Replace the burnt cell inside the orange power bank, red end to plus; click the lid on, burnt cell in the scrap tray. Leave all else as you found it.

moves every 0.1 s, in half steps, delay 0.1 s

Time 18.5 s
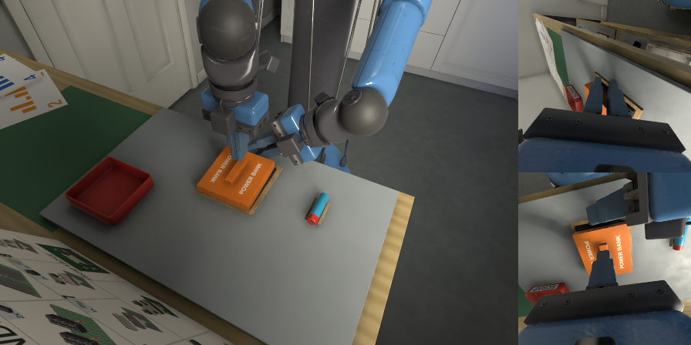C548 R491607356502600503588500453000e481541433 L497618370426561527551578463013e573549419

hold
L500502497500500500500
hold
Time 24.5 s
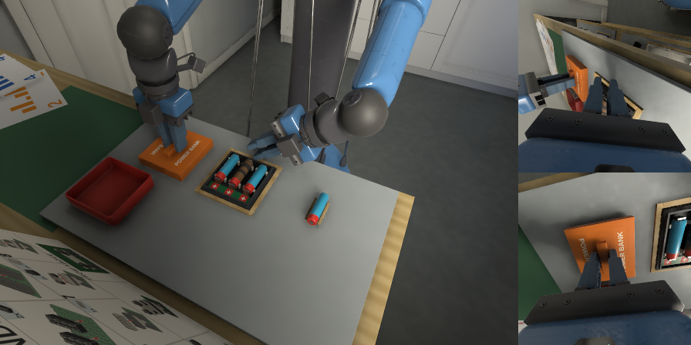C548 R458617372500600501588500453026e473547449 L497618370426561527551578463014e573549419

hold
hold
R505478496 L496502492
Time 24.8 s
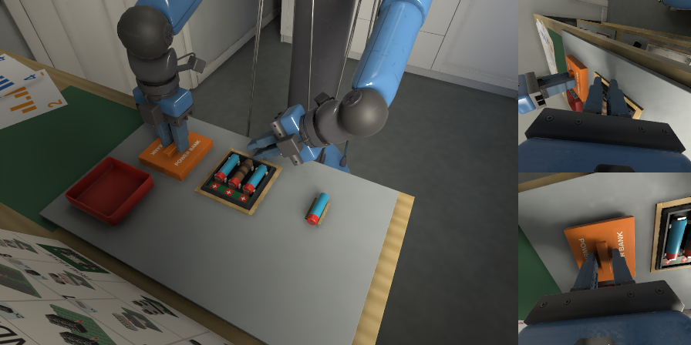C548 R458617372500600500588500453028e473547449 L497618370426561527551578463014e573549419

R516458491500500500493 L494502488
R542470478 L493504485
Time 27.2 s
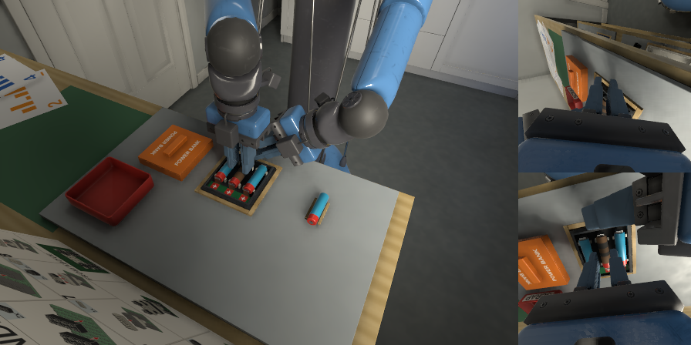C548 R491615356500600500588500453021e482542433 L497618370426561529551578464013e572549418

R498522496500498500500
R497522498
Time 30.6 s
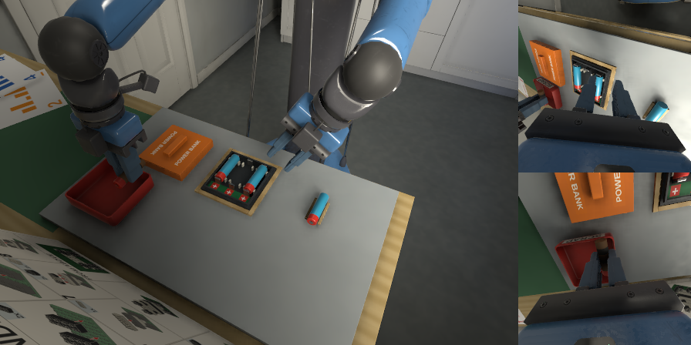C548 R440610347500600500588500453016e463534422 L510612356455588513577546455030e573549419

R469498495 L536502452490500469500
L536502452491500467500
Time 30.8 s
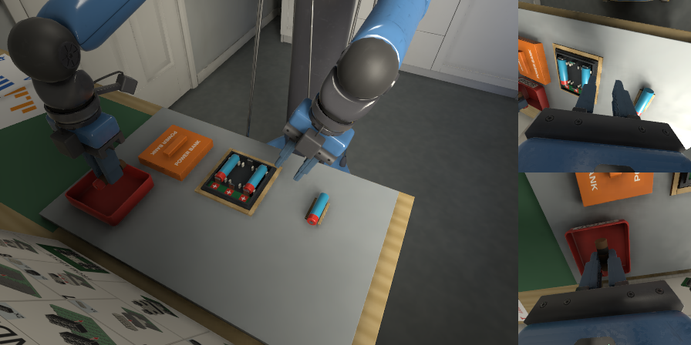C548 R433610346500600500588500453016e459532419 L514612350466594509581534453030e571548416

L536502452491500467500
L535500454491498467500
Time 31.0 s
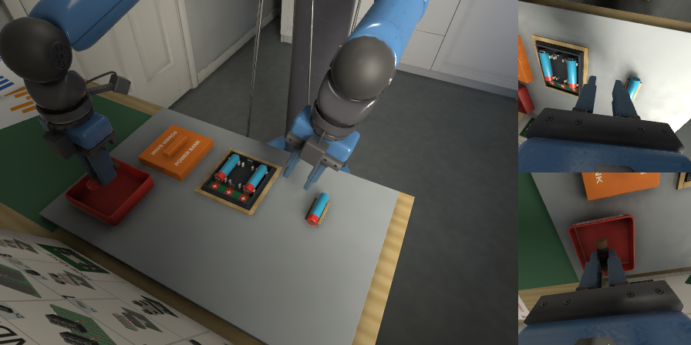C548 R432610346500600500588500453016e459531419 L518612345478597506585522452030e568548412

L527500461492498473500
L519498472495500479500
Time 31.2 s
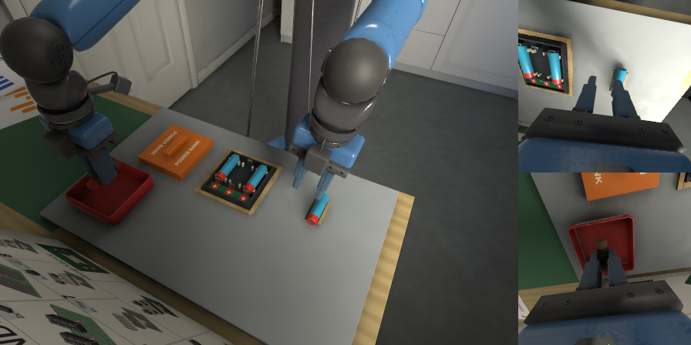C548 R432610346500600500588500453016e459532419 L522612339491600502587509452030e566546408

L512498486
L503500495498500496500
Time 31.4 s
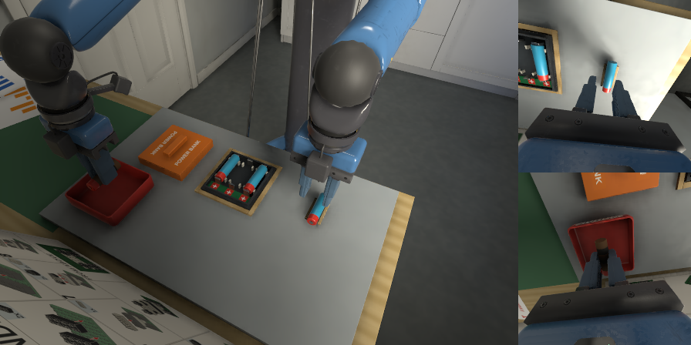C548 R432610346500600500588500453016e459532419 L524612336499600500588501452030e564546405

hold
hold
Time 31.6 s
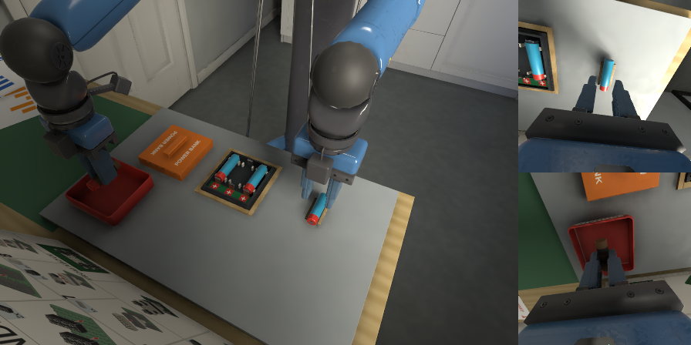C548 R432610346500600500588500453016e459532419 L525612335500600499588499452030e564545405

hold
hold
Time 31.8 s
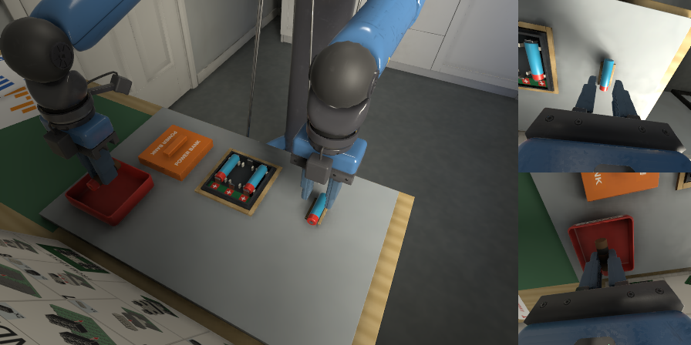C548 R432610346500600500588500453016e459532419 L525612335501600499588499452030e564545405

R502498501
hold
R503498502
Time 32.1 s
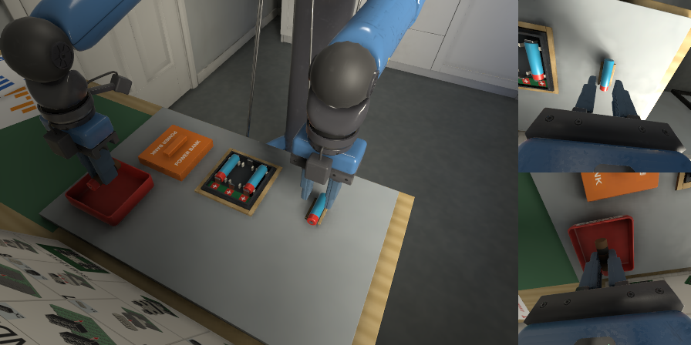C548 R432610346500600500588500453016e459532419 L525612335501600499588499452030e564545405

R502498501
hold
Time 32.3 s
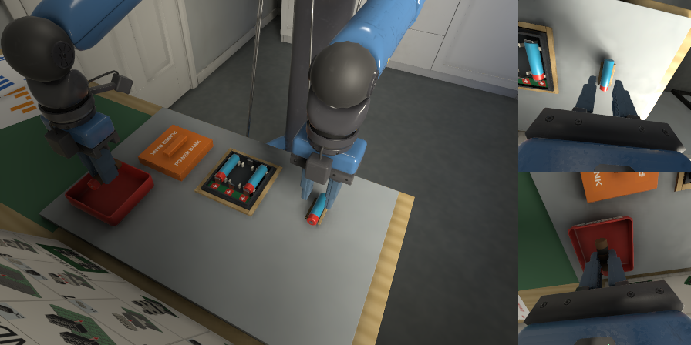C548 R432610346500600500588500453016e459532420 L525612335501600499588499452030e564545405

hold
R498516499 L503520502500498500500
R498534499 L508538503
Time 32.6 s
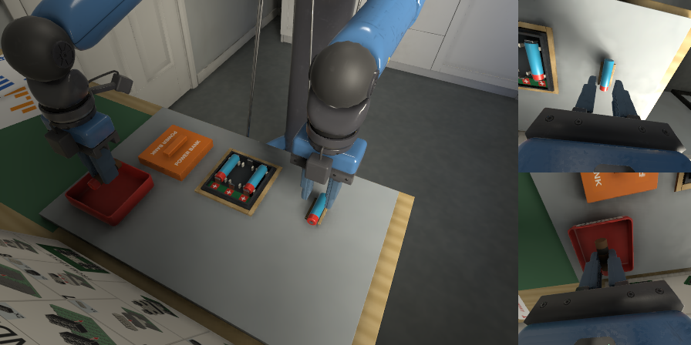C548 R432610346500600500588500453016e459532419 L525612335501600499588499452030e564546405

R498540499 L506538502500498500500
R498536499 L503530500
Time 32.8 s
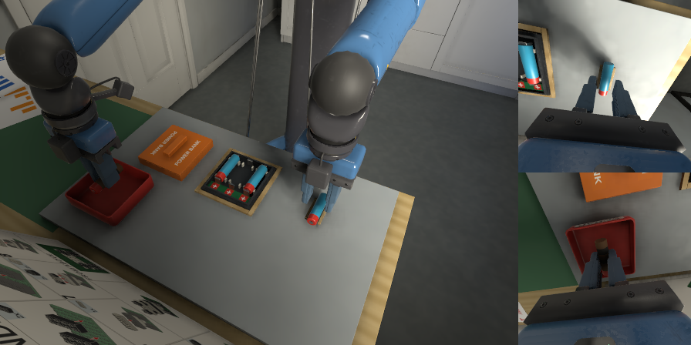C548 R432614346500600500588500453016e459531418 L525617336501600499588499453030e564546405

R500526500 L500516500
R500518500
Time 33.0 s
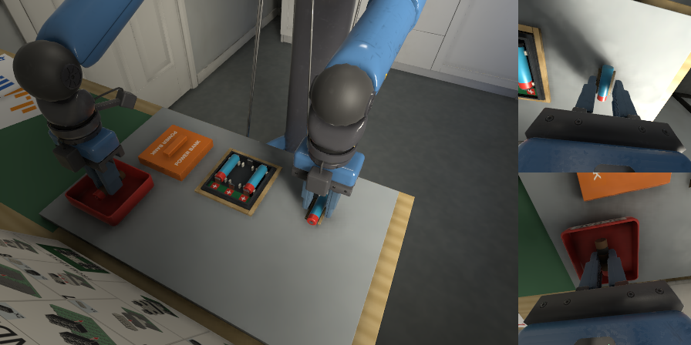C548 R432618346500600500588500453016e458529416 L526620336501600499588499453030e564545404

R502508501
hold
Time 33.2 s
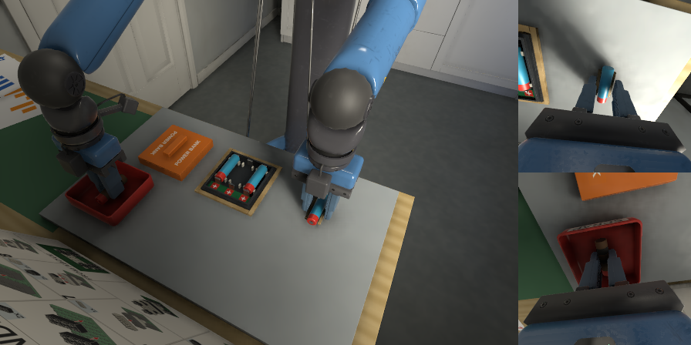C548 R432620346500600500588500453016e457527414 L526621336501600499588499453030e564545404

hold
L500500500500500500470
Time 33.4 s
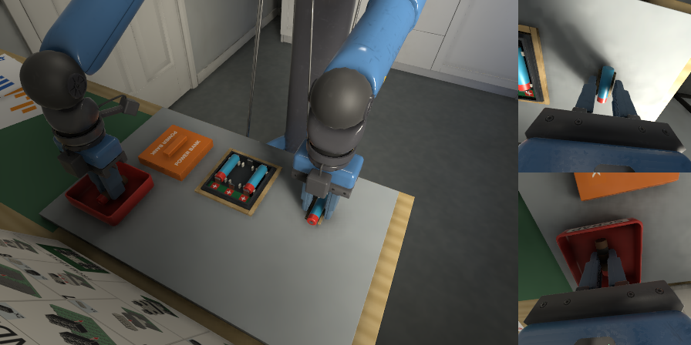C548 R432620346500600499588500453016e457528414 L526621336501600499588499453030e564545404

hold
hold
hold
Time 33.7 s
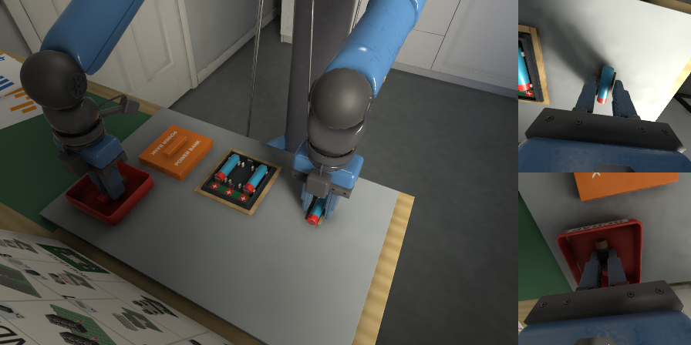C548 R432620346500600500588500453016e457528414 L526621336501600499588499453030e564545404

hold
hold
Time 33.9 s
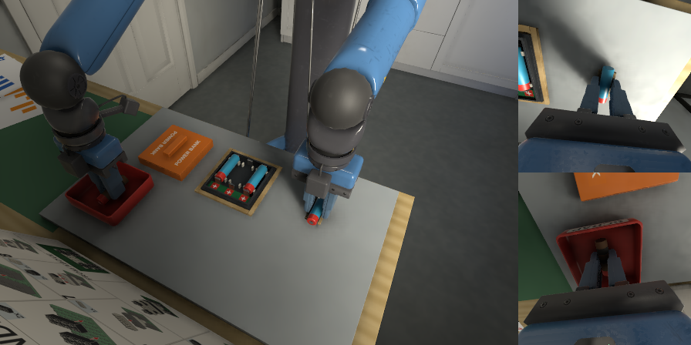C548 R432620346500600500588500453016e457528414 L526621336501600499588499453017e564545404

R500500500500500500514
hold
hold
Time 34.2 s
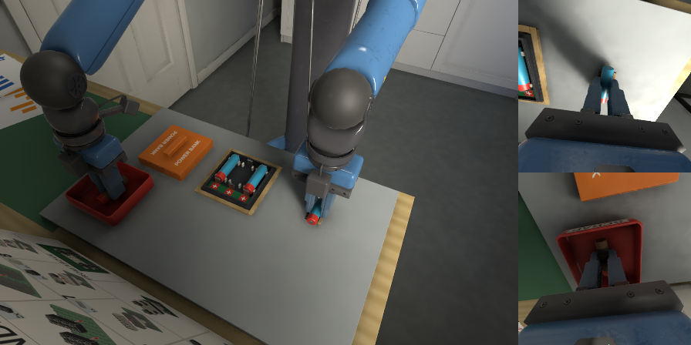C548 R432620346500600500588500453016e457528414 L526621336501600499588499453016e564545404

hold
hold
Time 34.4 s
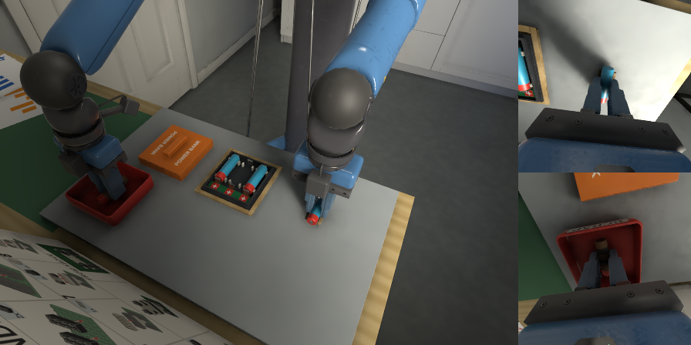C548 R432620346500600500588500453026e457527414 L526621336501600499588499453016e564545404

hold
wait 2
R500472500 L499470502
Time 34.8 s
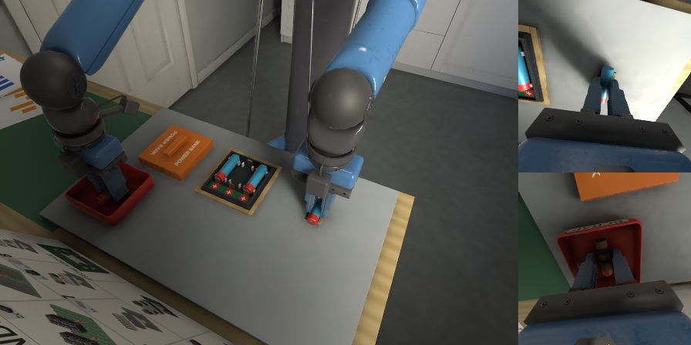C548 R432621346500600500588500453030e457527414 L526621336501600499588499453016e564545404

R502446504 L494444505
R523448526 L464452521498500503500
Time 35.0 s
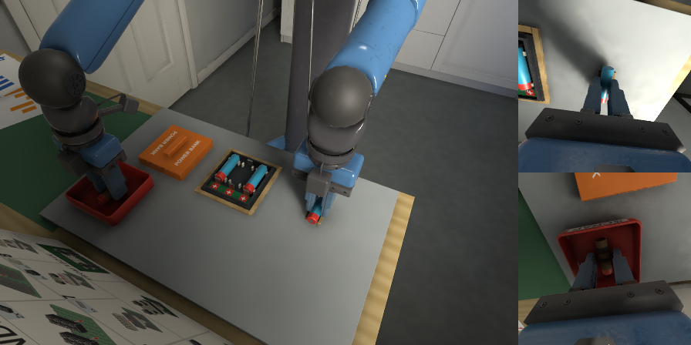C548 R432618346500600500588500453030e458529416 L525618336501600499588499453016e564546405

R546462549500500500497 L430472537495500504500
R560480564 L415488548493500503500
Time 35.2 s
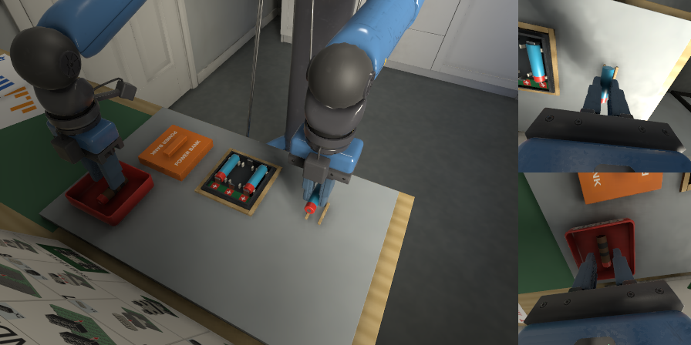C548 R434612348500600499588500453030e460534421 L522613338499600498588500453016e564546407

R566492570501502498500 L409496551495500504500
R568500574 L407498550495500504500
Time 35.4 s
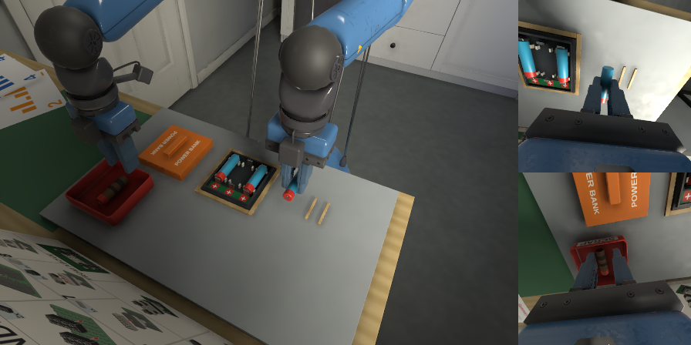C548 R441609355499600499588500453027e465540431 L513611343499600496589499453016e562546408

R566502570 L412500546495500504500
R555500558 L430504537495500504500
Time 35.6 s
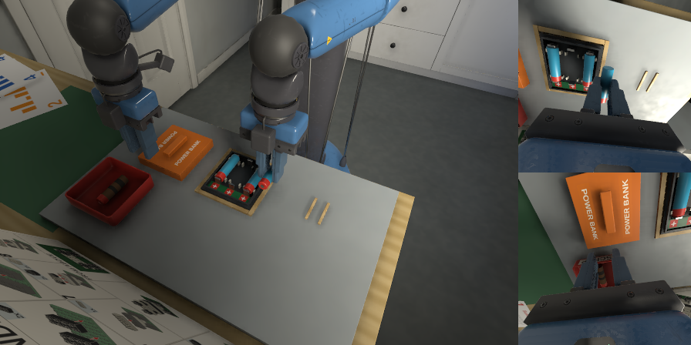C548 R448609363500600499588500453027e469544440 L502611349498600494589499454016e559546409

R541500543 L452508527
R523500523 L475506514
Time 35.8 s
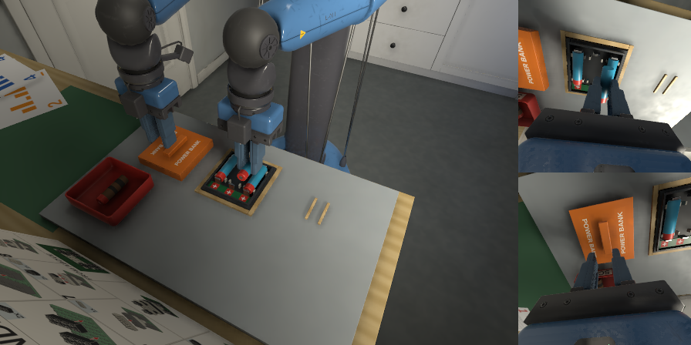C548 R455609369500600499588500453027e472546447 L494612353497600491589499454016e556545410

hold
hold
